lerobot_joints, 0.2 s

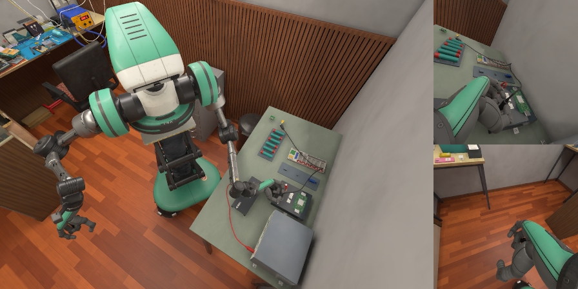R joints -20 64 36 133 43 -102 127, 401 -445 134, 46 17 -87, -13 -96 -26, 37, tips 15 11 114, 15 83 114, 6 44 74, -10 40 66, -22 39 59. L joints 31 13 -24 86 -52 -99 156, 589 346 53, 77 50 -41, 54 -84 0, 6, tips 18 -32 106, 18 -62 108, 6 -43 75, -10 -40 67, -22 -39 57. Torso joints 222. Base. Camera 758 -49 945, -51 23 -83, 43 90 -2
{"right_j1.pos": -20.3, "right_j2.pos": 63.6, "right_j3.pos": 36.1, "right_j4.pos": 133.5, "right_j5.pos": 43.5, "right_j6.pos": -102.2, "right_j7.pos": 127.1, "right_grip.pos": 39, "right_thumb_x.pos": 15.0, "right_thumb_y.pos": 10.9, "right_thumb_z.pos": 113.5, "right_index_x.pos": 14.9, "right_index_y.pos": 83.0, "right_index_z.pos": 114.0, "right_middle_x.pos": 5.9, "right_middle_y.pos": 43.7, "right_middle_z.pos": 74.4, "right_ring_x.pos": -9.5, "right_ring_y.pos": 40.5, "right_ring_z.pos": 65.7, "right_little_x.pos": -21.6, "right_little_y.pos": 39.5, "right_little_z.pos": 59.3, "left_j1.pos": 30.7, "left_j2.pos": 13.1, "left_j3.pos": -23.9, "left_j4.pos": 86.2, "left_j5.pos": -51.5, "left_j6.pos": -98.6, "left_j7.pos": 155.8, "left_grip.pos": 7, "left_thumb_x.pos": 17.6, "left_thumb_y.pos": -31.6, "left_thumb_z.pos": 106.4, "left_index_x.pos": 18.2, "left_index_y.pos": -62.5, "left_index_z.pos": 107.7, "left_middle_x.pos": 5.8, "left_middle_y.pos": -43.4, "left_middle_z.pos": 75.3, "left_ring_x.pos": -9.9, "left_ring_y.pos": -40.2, "left_ring_z.pos": 66.9, "left_little_x.pos": -21.8, "left_little_y.pos": -38.7, "left_little_z.pos": 56.6, "t1.pos": 222.0, "forward.pos": 0.0, "left.pos": 0.0, "turn_left.pos": 0.0}

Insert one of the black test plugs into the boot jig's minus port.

{"right_j1.pos": -20.3, "right_j2.pos": 63.6, "right_j3.pos": 36.1, "right_j4.pos": 133.5, "right_j5.pos": 43.4, "right_j6.pos": -102.2, "right_j7.pos": 127.1, "right_grip.pos": 39, "right_thumb_x.pos": 15.0, "right_thumb_y.pos": 11.2, "right_thumb_z.pos": 113.4, "right_index_x.pos": 14.9, "right_index_y.pos": 83.0, "right_index_z.pos": 114.1, "right_middle_x.pos": 5.9, "right_middle_y.pos": 43.7, "right_middle_z.pos": 74.5, "right_ring_x.pos": -9.6, "right_ring_y.pos": 39.9, "right_ring_z.pos": 65.3, "right_little_x.pos": -21.3, "right_little_y.pos": 39.5, "right_little_z.pos": 58.7, "left_j1.pos": 31.2, "left_j2.pos": 13.1, "left_j3.pos": -24.0, "left_j4.pos": 86.9, "left_j5.pos": -51.9, "left_j6.pos": -99.1, "left_j7.pos": 154.7, "left_grip.pos": 8, "left_thumb_x.pos": 17.7, "left_thumb_y.pos": -31.6, "left_thumb_z.pos": 106.6, "left_index_x.pos": 17.8, "left_index_y.pos": -63.4, "left_index_z.pos": 107.3, "left_middle_x.pos": 6.0, "left_middle_y.pos": -44.0, "left_middle_z.pos": 75.0, "left_ring_x.pos": -9.9, "left_ring_y.pos": -40.1, "left_ring_z.pos": 67.4, "left_little_x.pos": -21.2, "left_little_y.pos": -39.0, "left_little_z.pos": 58.2, "t1.pos": 222.1, "forward.pos": 0.0, "left.pos": 0.1, "turn_left.pos": 0.0}
